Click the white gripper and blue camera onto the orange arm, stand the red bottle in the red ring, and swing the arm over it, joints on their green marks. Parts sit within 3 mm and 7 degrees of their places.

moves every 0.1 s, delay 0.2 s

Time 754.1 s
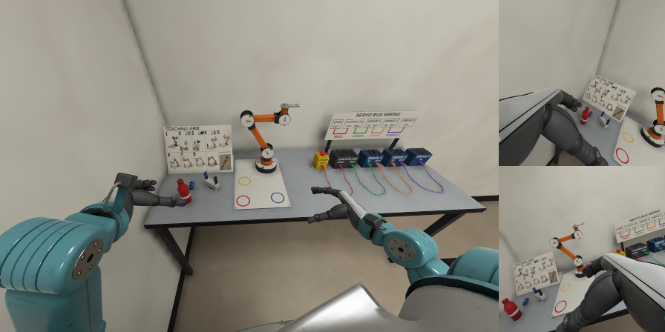C540 R551606325420549534537496593096t515488623i521606624m504606625e593600216 L450578312547563562583492445096t515512623i521394624m504394625e428609237 E478540

hold
B502498498
B507494494
B514488488
B521482482
B527476476
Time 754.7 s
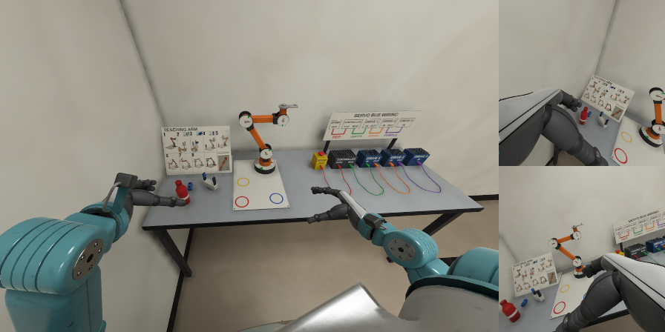C540 R551606325420549535537495593096t515488623i521606624m504606625e593600216 L450578312547563562583493445096t515512623i521394624m504394625e428609237 E478540

B533471471
B538466467
B542462463
B545459460
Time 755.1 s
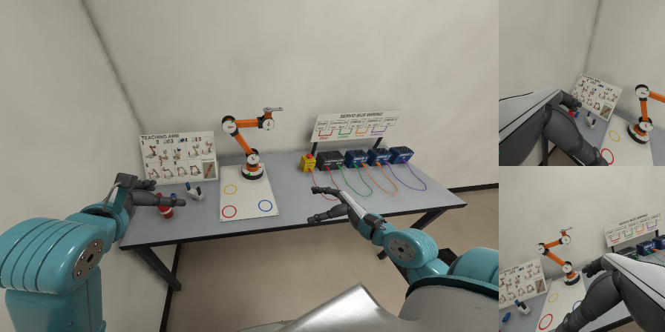C540 R551606325420549535537495593096t515488623i521606624m504606625e593600215 L450578312547563562583492445096t515512623i521394624m504394625e427609234 E478540

B548457457
B550455455
B550453454
B550453455
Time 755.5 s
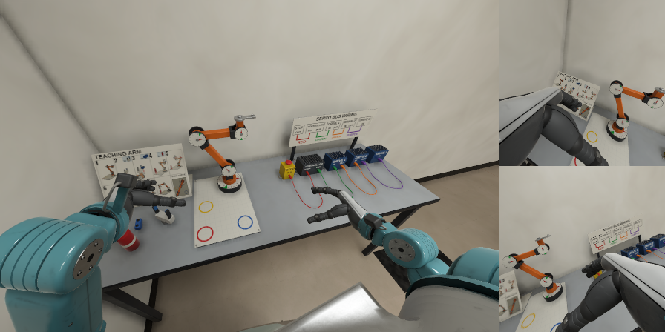C540 R551606325420549534537496593096t515488623i521606624m504606625e593600214 L450578312547563562583492445096t515512623i521394624m504394625e427609233 E478540

B550454456
B548456457
B545459459
B542463462
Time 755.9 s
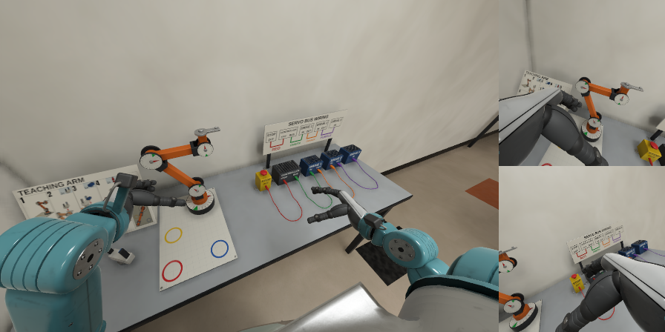C540 R551606325420549534537496593096t515488623i521606624m504606625e594600215 L450578312547563562583492445096t515512623i521394624m504394625e428609237 E478540

B538466466
B533471471
B527476476
B521482482
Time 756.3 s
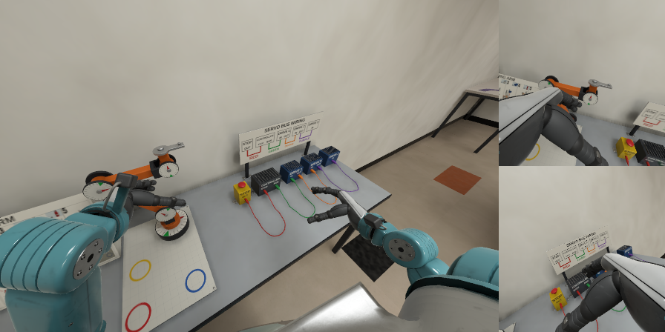C540 R551606325420549534537496593096t515488623i521606624m504606625e593600214 L450578312546563562583492445096t515512623i521394624m504394625e427609234 E478540

B514487487
B507493493
hold
hold
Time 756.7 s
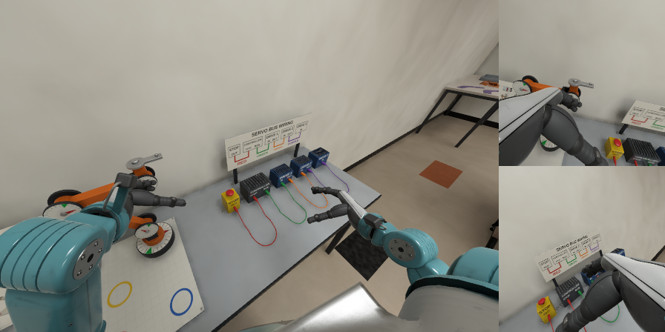C540 R551606325420549534537496593096t515488623i521606624m504606625e593600215 L450578312546563562583492445096t515512623i521394624m504394625e428609236 E478540

hold
hold
hold
hold
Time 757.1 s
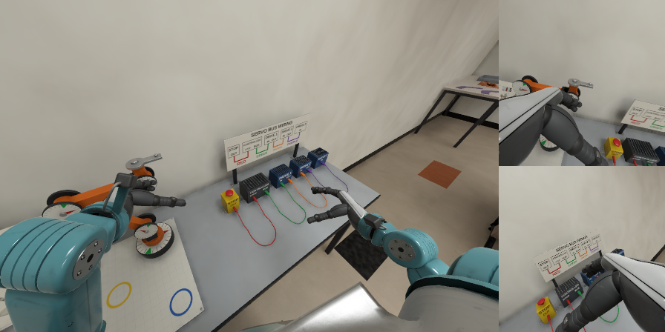C540 R551606325420549534537496593096t515488623i521606624m504606625e594600216 L450578312547563562583492445096t515512623i521394624m504394625e428609237 E478540

hold
L495504499499498501500e492499497
L489510498498496501500e488500492
L478519495498495501500e485505480
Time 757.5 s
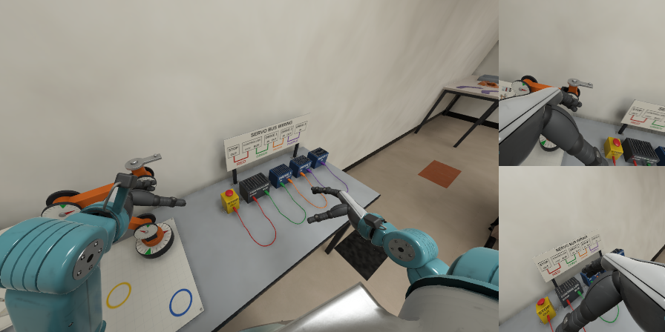C540 R551606325420549534537496593096t515488623i521606624m504606625e594600216 L450578312546563562583492445096t515512623i521394624m504394625e428609237 E478540

L468526492497494502500e484509468
L462530490497494502500e482508460
L460532488498495502500e482506455
L460532485498495501500e482504452
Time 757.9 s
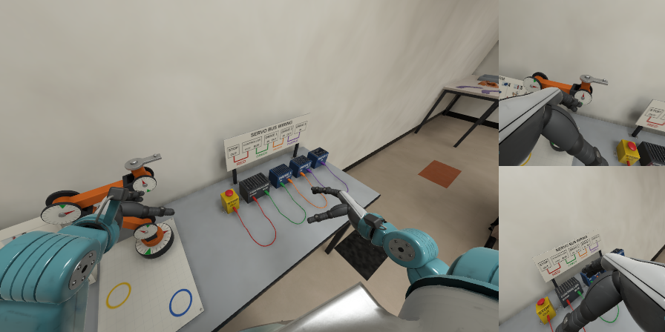C540 R551606325420549534537496593096t515488623i521606624m504606625e594600216 L437589309539567563588493453096t515512623i521394624m504394625e420612225 E478540

L459531482498495501500
L460529480498496502500
L461528477498496502500
L462527474498496501500
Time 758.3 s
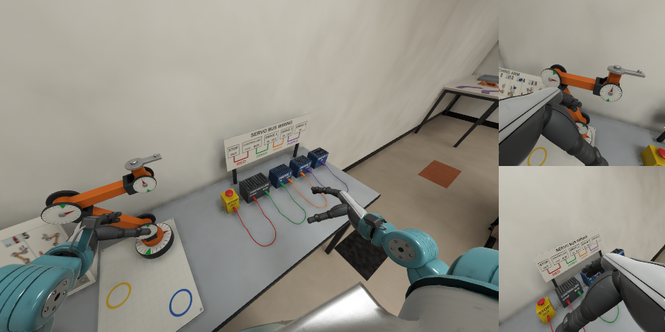C540 R551606325420549534537496593096t515488623i521606624m504606625e594600216 L420602302534570563591493459096t515512623i521394624m504394625e413612204 E478540

L462526472498496501500
L463524470498495502500e494485452
L464523468498495502500
L466522466498496501500
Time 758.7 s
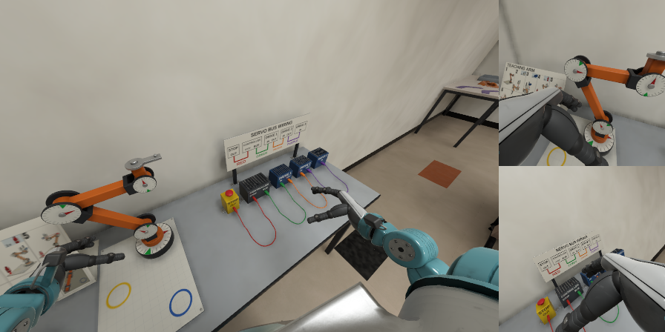C540 R551606325420549534537496593096t515488623i521606624m504606625e594600216 L405612292530572563593493464096t515512623i521394624m504394625e410609189 E478540

L466521465498496501500
L466521464498496502500
L466521464498495502500
L467521463498495501500e506481470
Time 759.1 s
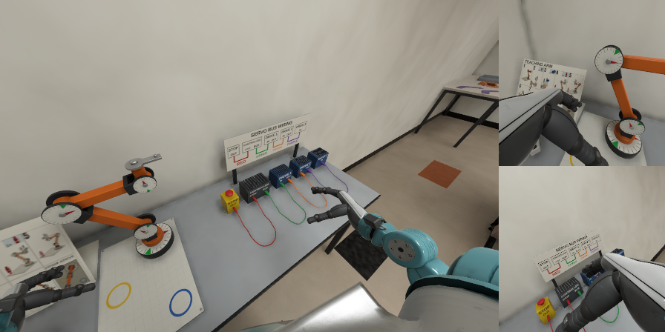C540 R551606325420549534537496593096t515488623i521606624m504606625e594600216 L390621278525574563595494470096t515512623i521394624m504394625e410601170 E478540

L467521463498495501500e505481474
L467522464498496502500e505482478
L467523465498496502500e504485483
L467525466498495501500e503489488
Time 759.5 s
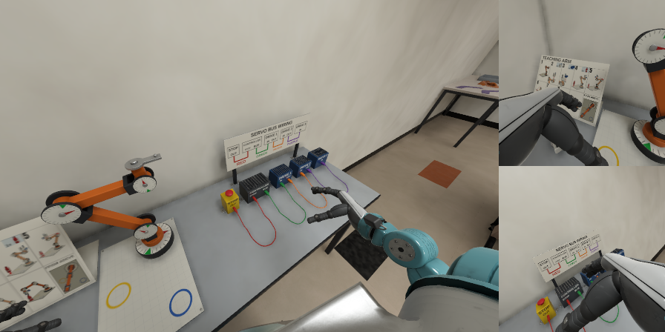C540 R551606325420549534537496593096t515488623i521606624m504606625e594600216 L376630262519576562597495476096t515512623i521394624m504394625e412593157 E478540

L467527468497495502500e501493493
L467530471497494502500e499497498
L467533475497494502500e498503504
L469535481497494502500e499511511
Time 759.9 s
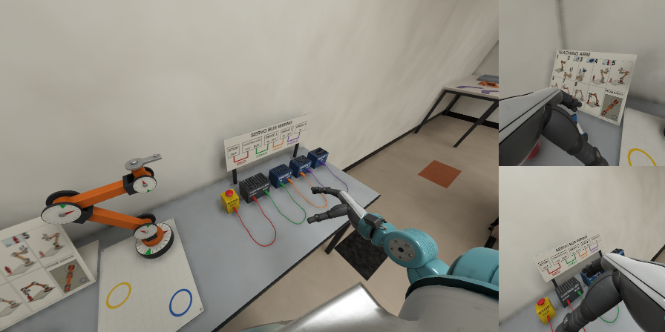C540 R551606325420549534537496593096t515488623i521606624m504606625e594600216 L361641248513578561598497482096t515512623i521394624m504394625e413587151 E478540

L473535487497493502500e500517515
L482529494497494502500e504520516
L490520499497495502500e507518515
L496510501
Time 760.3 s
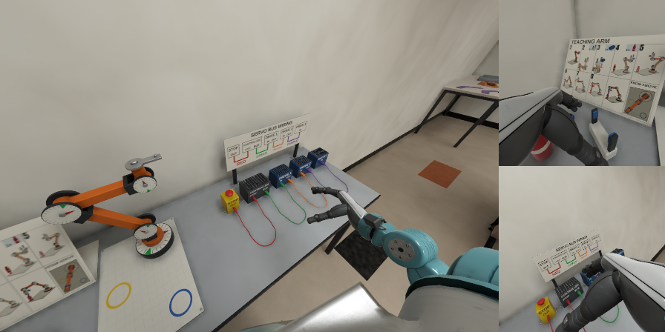C540 R551606325420549534537496593096t515488623i521606624m504606625e594600216 L349655240506581559600499492096t515512623i521394624m504394625e412590155 E478540

hold
L500501500500499500500
hold
hold
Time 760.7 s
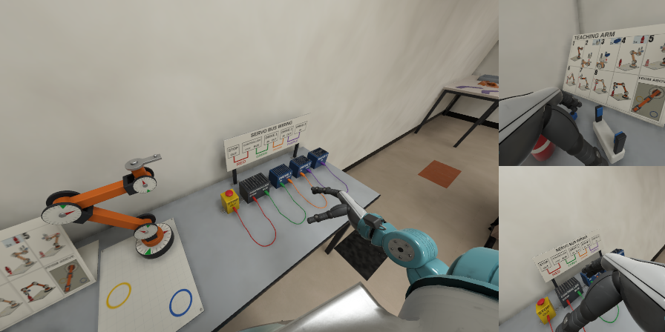C540 R551606325420549534537496593096t515488623i521606624m504606625e593600216 L347660241503582557600500495096t515512623i521394624m504394625e413595159 E478540

E502500
E517501
E545504
E580507
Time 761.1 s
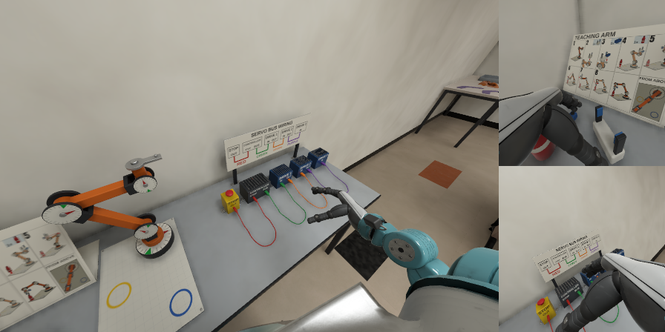C540 R551606325420549535538496593096t515488623i521606624m504606625e593600215 L347660242503582557600500495096t515512623i521394624m504394625e413596160 E479540

E610509
E629510
E633511
E623510
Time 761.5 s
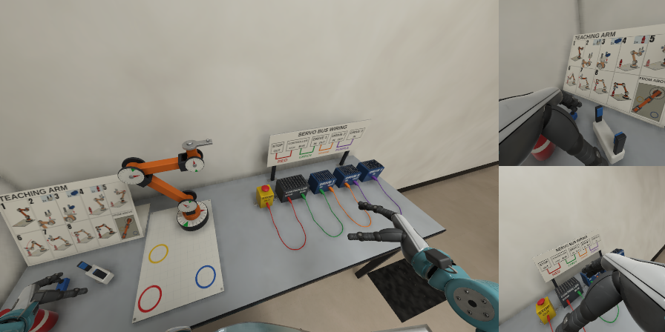C541 R583606301437549560567496574096t515488623i521606624m504606625e585599184 L362659293522582553592500461096t515512623i521394624m504394625e397595194 E499542

E598508
E563505
hold
hold
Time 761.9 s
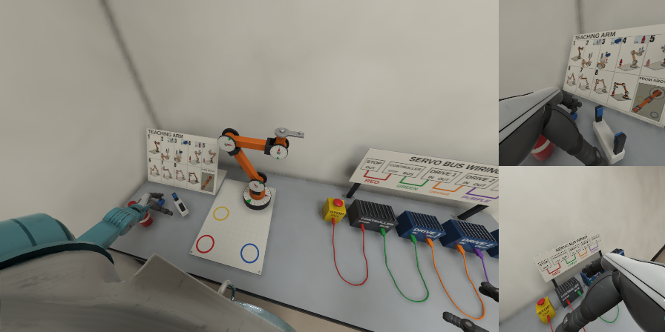C544 R610605249476549584595496529096t515488623i521606624m504606625e552598147 L417658355546582534559500419096t515512623i521394624m504394625e395594252 E529544

hold
hold
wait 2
L503506503
L508514506
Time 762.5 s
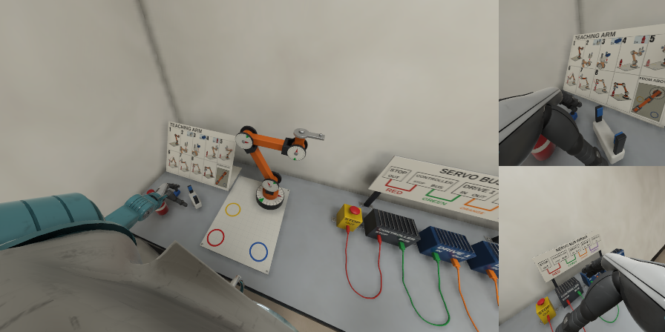C544 R611604244480549585597496525096t515488623i521606624m504606625e549598145 L423658358548582532556500417096t515512623i521394624m504394625e397594256 E532544

L513523509
L516529511
L516528511
L514524509
